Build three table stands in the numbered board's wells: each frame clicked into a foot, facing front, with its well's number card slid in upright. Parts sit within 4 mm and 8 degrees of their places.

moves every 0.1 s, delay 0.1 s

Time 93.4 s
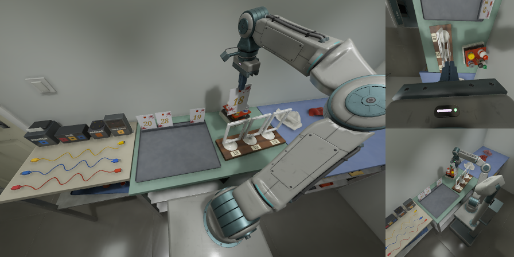C549 R555582378512599504470500596000e583542296

R506501477e509499478
R505504482
R503506489
R501507495
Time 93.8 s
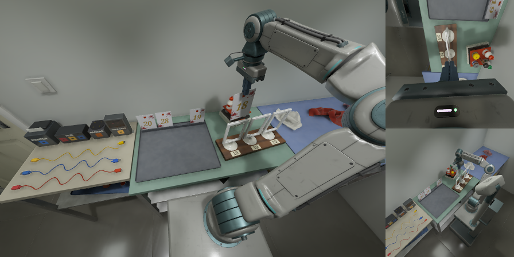C549 R557583370512599504470499596000e586542289

R499507499
R498506499
R496506499
R496506499
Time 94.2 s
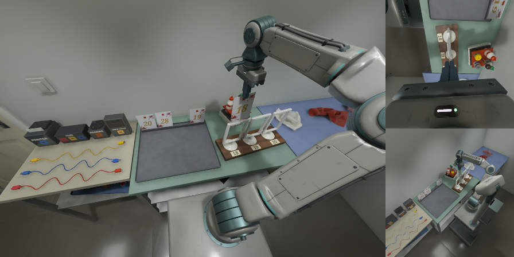C549 R556586369512599504470500596000e587542288

R497506499
R499506500
R500506500
R500504500
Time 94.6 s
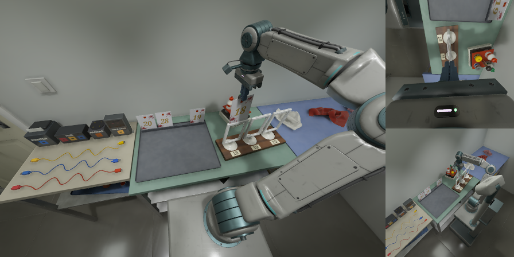C549 R555588369512599504470500596000e587543288

hold
hold
hold
hold
R505510502499500503500e510509503
